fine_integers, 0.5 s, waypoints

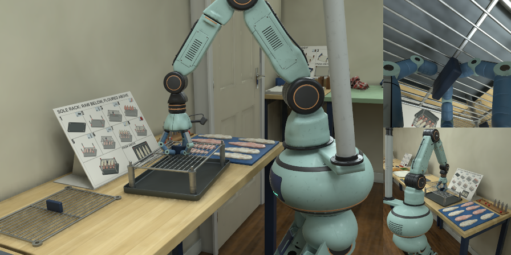R 392 -21 85, 0 5 -100, 36 93 5, 27, tips 0 -24 130, 17 10 128, -18 10 128. Base. Camera 360 1325 495, -1 -97 -23, -100 2 -4
39184,-2140,8512,-5776,-30816,-764,2702,0,-2413,13031,1707,1004,12798,-1788,1023,12820,0,0,0

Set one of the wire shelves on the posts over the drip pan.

39184,-2140,9512,-5772,-30815,-759,4159,0,-2783,13267,2672,1533,13351,-2460,1390,13279,-8,-35,1
